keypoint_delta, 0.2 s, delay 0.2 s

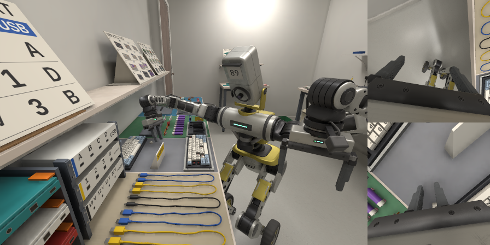R -150 395 830, 24 95 -17, -58 0 -82, 26. L 304 286 355, 0 100 1, -82 0 57, 110. Base. Camera 1239, -1 35 94, 100 4 0

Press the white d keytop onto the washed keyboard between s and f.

R463504525487503500480503505 L500500500 B500500500
